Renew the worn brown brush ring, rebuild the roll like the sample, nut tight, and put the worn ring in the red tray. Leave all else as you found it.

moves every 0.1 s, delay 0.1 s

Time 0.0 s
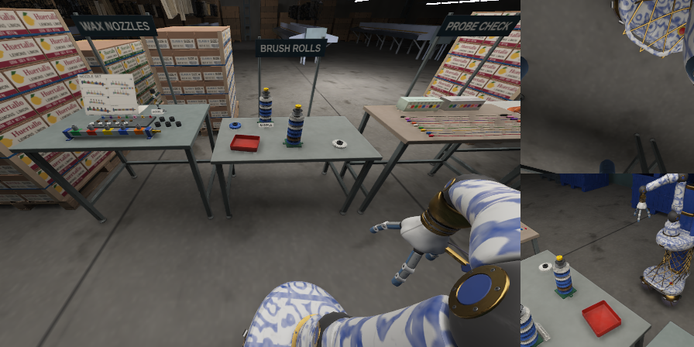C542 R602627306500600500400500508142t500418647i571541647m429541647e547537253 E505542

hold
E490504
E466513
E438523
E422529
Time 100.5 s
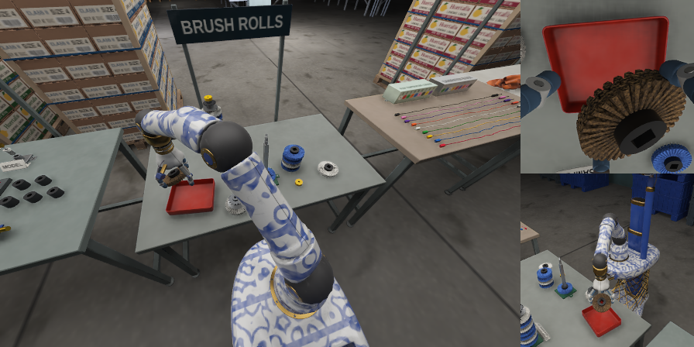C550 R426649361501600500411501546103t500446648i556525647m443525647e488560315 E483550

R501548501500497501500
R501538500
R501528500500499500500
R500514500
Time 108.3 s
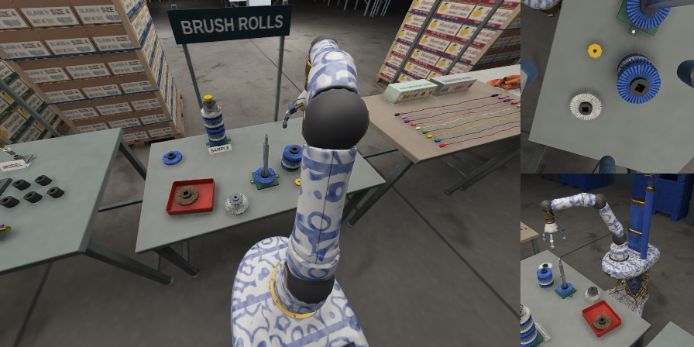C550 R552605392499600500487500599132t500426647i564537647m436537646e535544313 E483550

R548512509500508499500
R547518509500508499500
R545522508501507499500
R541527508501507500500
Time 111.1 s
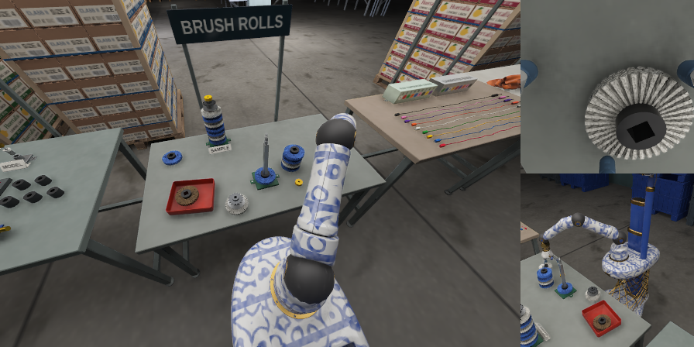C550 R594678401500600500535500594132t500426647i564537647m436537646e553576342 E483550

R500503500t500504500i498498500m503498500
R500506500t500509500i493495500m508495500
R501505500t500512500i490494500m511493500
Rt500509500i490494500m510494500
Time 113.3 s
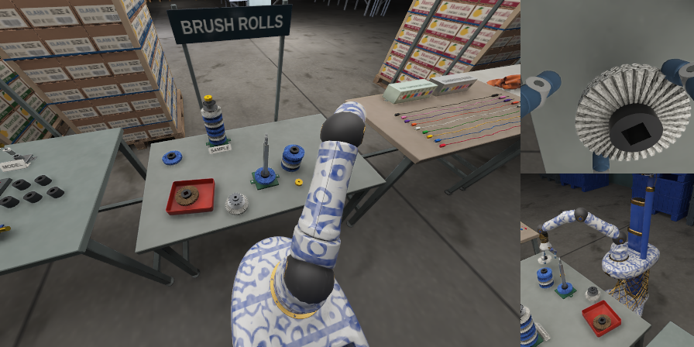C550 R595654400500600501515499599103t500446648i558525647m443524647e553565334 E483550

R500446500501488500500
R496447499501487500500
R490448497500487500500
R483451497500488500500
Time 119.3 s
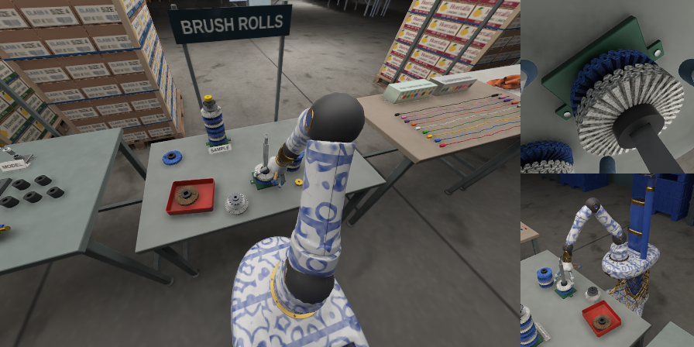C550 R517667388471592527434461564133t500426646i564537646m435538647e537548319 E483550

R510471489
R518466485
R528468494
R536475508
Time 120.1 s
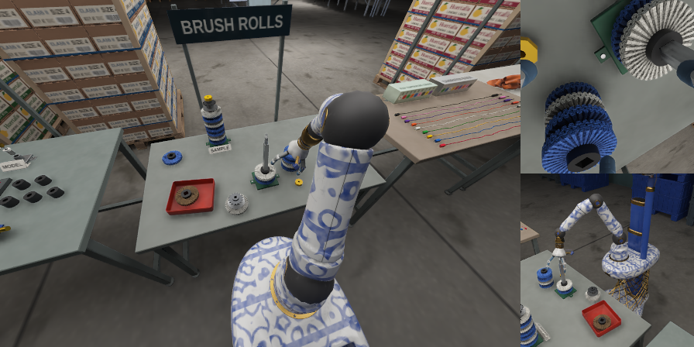C550 R541651398471592526434461564132t500426646i564537646m436537647e543547316 E483550

R531500533
R527500529
R519498521498500496500
R513496514495499493500
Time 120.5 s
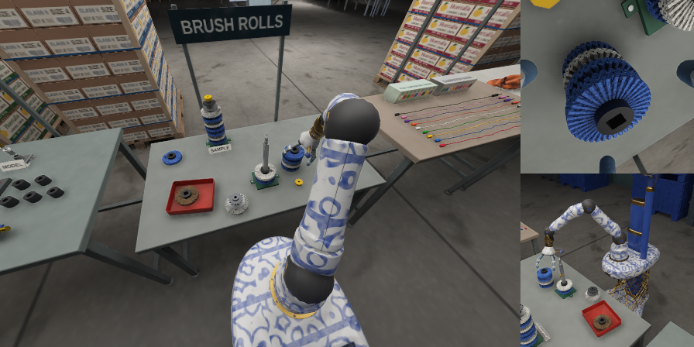C550 R554650411474594523432466565132t500426646i564537646m436537647e548555326 E483550

R505497507497499495500
R502500502
R500500500500501499500
hold
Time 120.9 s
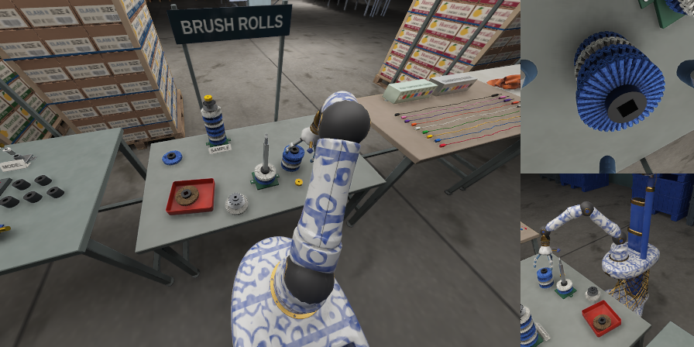C550 R555650412478595521431469565132t500426646i564537646m436537647e546556328 E483550

hold
R501508499500502500500
R501517498500503500500
R501520499
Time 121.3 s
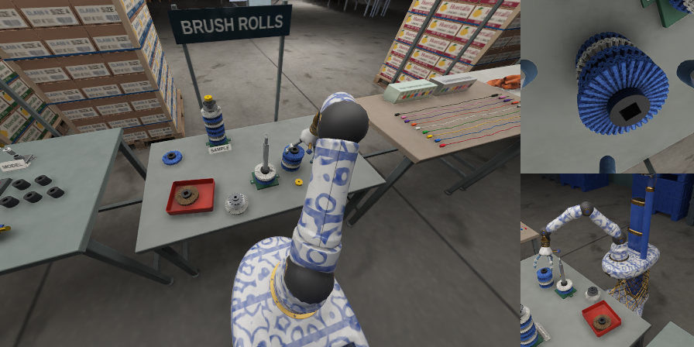C550 R555654412478595521432470567132t500426646i564537646m436537647e547557329 E483550

R501517500
R500510500
hold
hold
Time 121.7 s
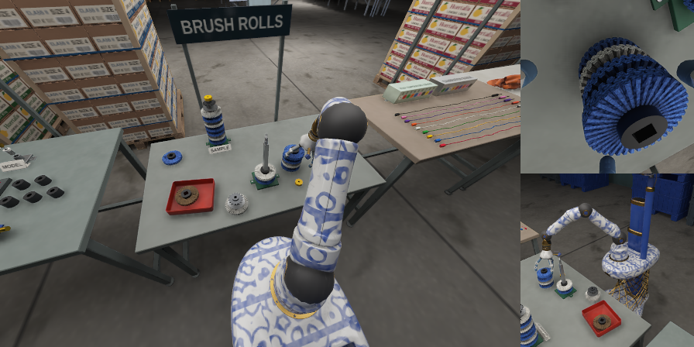C550 R555658412478595522433469567132t500426646i564537646m436537647e547559331 E483550

hold
R500504499500501500500t500503500i497498500m502498500e497501502
R500507499t500508500i492495500m507496500
R500505500t500511500i489494500m510494500
Rt500509500i491494500m510494500
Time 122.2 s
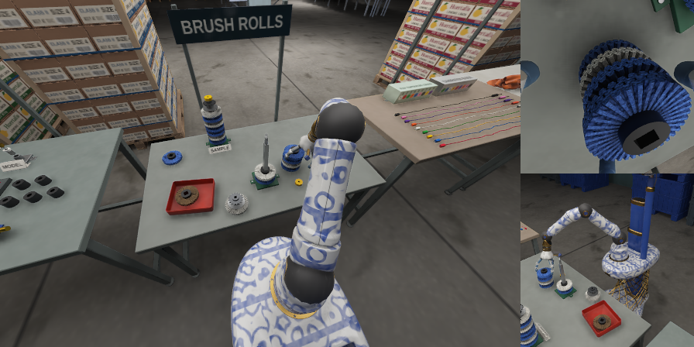C550 R555660411478595522433469568121t500431647i559534646m440535647e547559331 E483550

Rt500507500i501501500m499501500
Rt500505500
Rt500495501i492497501m507498501
Rt500499501i484492501m515492501
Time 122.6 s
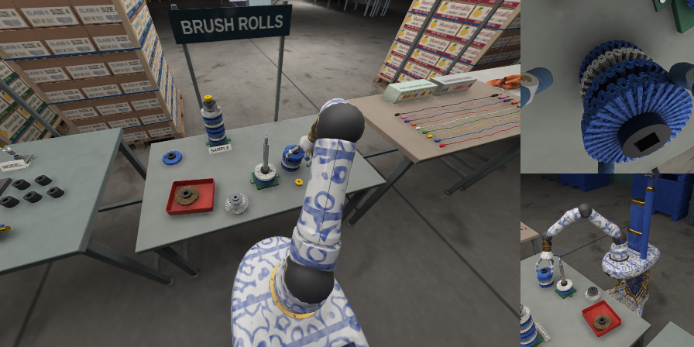C550 R555661411478595522433469568115t500440647i559533646m440534646e547559331 E483550

Rt500506502i478488501m522488501
Rt500510501i478489501m522489501
hold
R500499500i479493500
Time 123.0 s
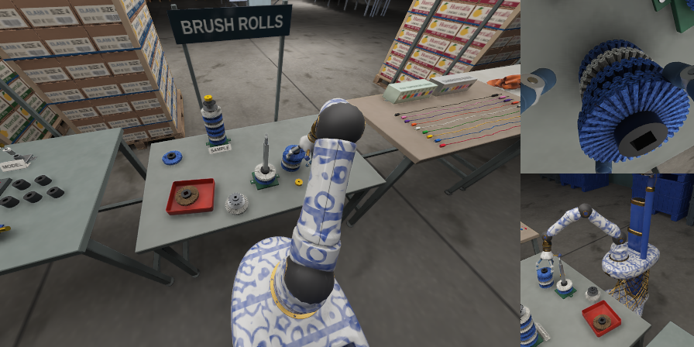C550 R555660412478595522433469568105t500445648i556526647m442527647e547559331 E483550

R500493500
R501484500
R500472500501499500500
R500463500
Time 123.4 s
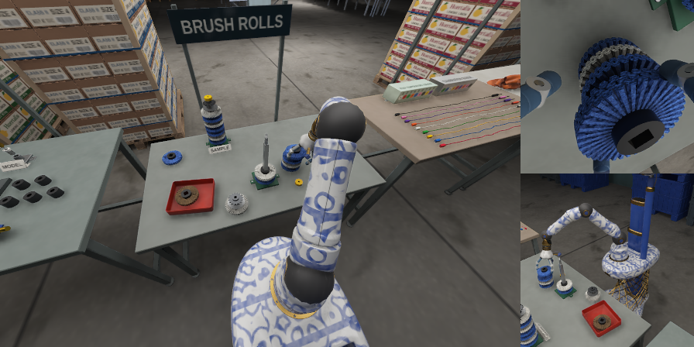C550 R555653411478595522433469567103t500446648i557525647m442526647e546557329 E483550

R500455500500499501500
R500452500
R500450500
R499450500501500501500
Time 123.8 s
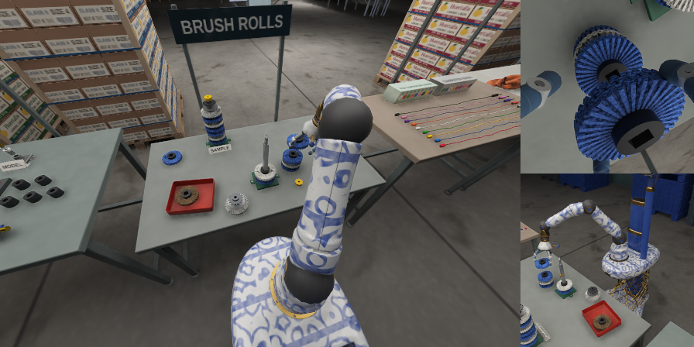C550 R555635411478595522433468567103t500446648i557524647m442525647e544552323 E483550

R497450498501499501500
R494450496
R487454492
R479461488500499501500
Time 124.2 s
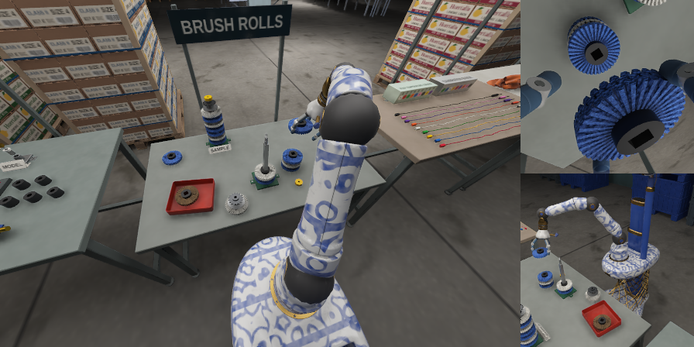C550 R552611409477594523432467566103t500446648i557524647m442525647e543548317 E483550

R469475481
R461490476
R457498475501499501500
R457501474
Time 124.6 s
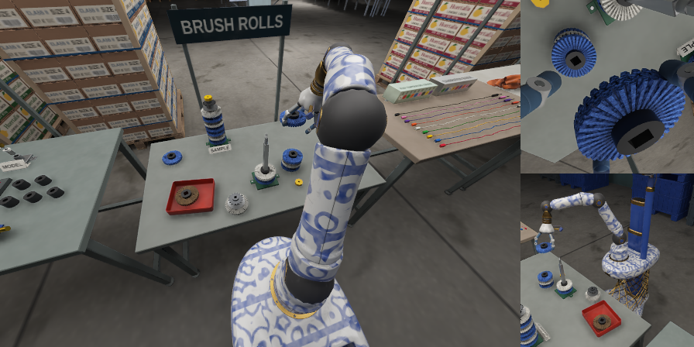C550 R539604402476594524432466565103t500446648i557524647m442525647e537541305 E483550

R459501474
R462501477
R469501482
R479500487500499501500
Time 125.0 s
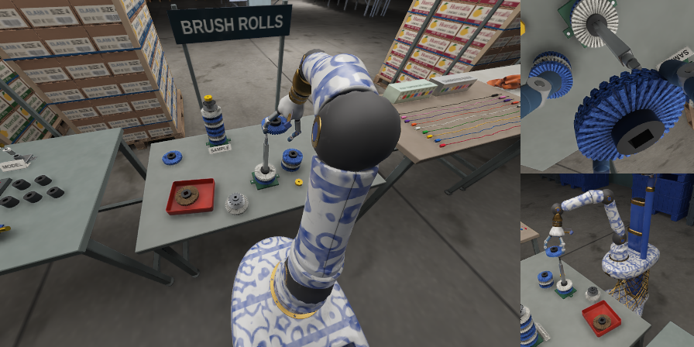C550 R521605391475594524432465564103t500446648i557524647m442525647e533537294 E483550

R489500493
hold
hold
hold
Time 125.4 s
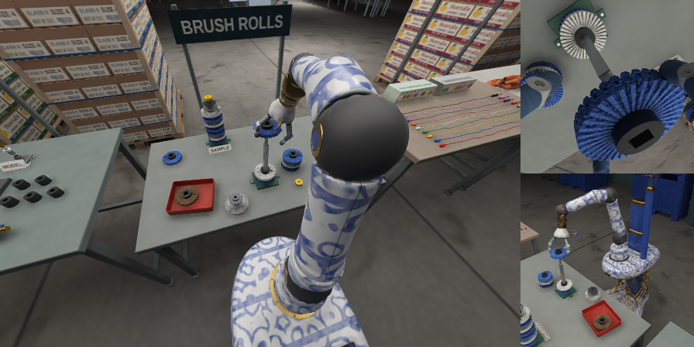C550 R517605388474594524432465564103t500446648i557524647m442525647e532536292 E483550

hold
R499509500501501501500
R498518501501502502500
R499523501
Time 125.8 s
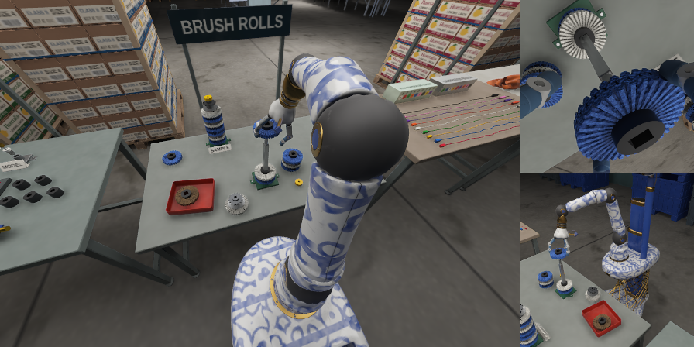C550 R516609389473593525433463565103t500446648i557524647m442525647e532536293 E483550

R500526500
R500524500
R500521500
R500517500
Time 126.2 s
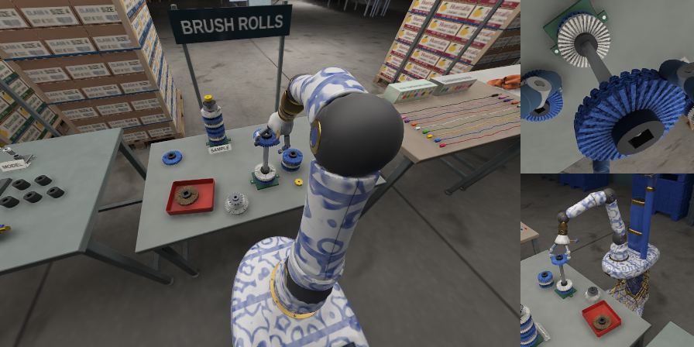C550 R516620389473593525433463565103t500446648i557524647m442525647e532537295 E483550

R500514500
R500517500501500501500
R500523499
R500527500501500501500
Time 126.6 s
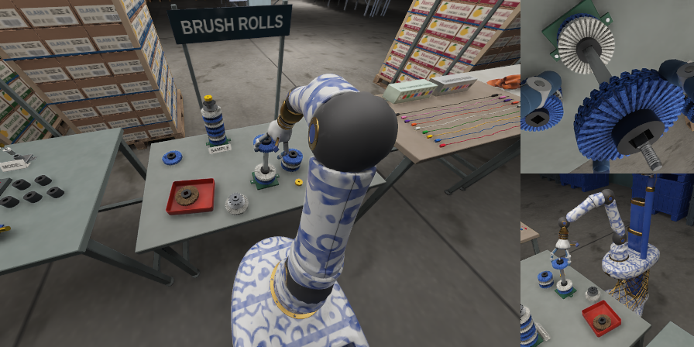C550 R516627389472593526434462565103t500446648i557524647m442525647e533538298 E483550

R500531500501500501500
R501537499
R500540500
R500541500
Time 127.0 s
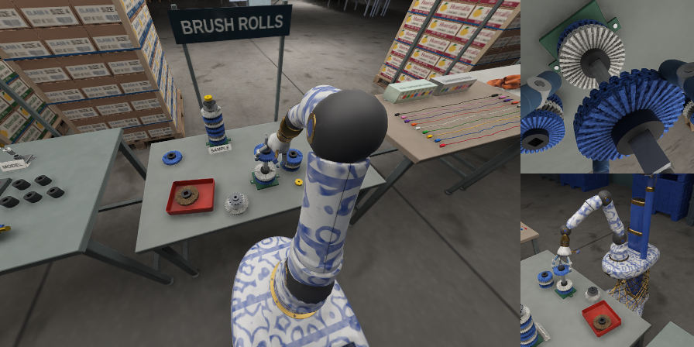C550 R516642389471592527434461564103t500446648i557524647m442525647e533541305 E483550

R500541500
R500534499
R500526500
R500517499
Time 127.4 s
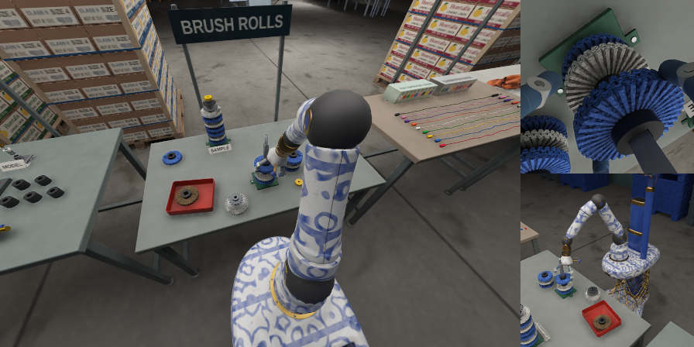C550 R516660389471592527434461564103t500446648i556524647m442525647e535545314 E483550

R500510500
R500504500
R500501500
hold
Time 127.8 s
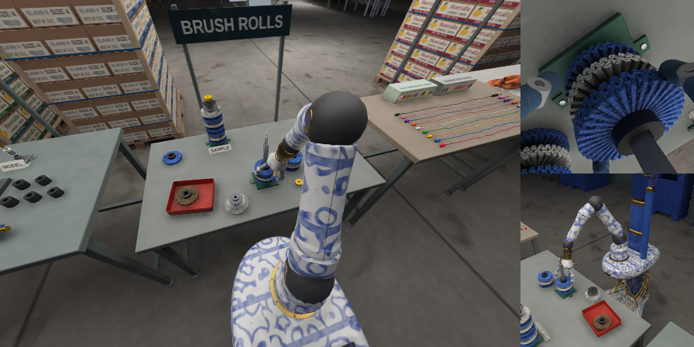C550 R516663389471592527434461564103t500446648i557524647m442525647e536546316 E483550

hold
R500500500500502500500t500498500i483494501m517494501
R500499500499503501500t500491500i494500502m507500502
Rt500483499i505507501m496506501
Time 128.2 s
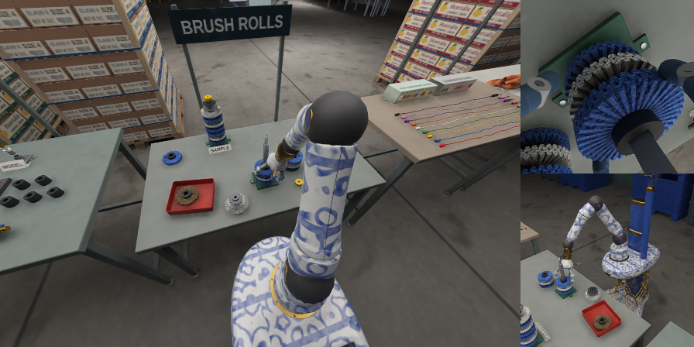C550 R516663389471592527436460566105t500443648i557523647m441525647e536546316 E483550

Rt500483498i509510499m492509499
Ri509511498m492509498
Ri504509499m497508499
Ri500505500m500505500
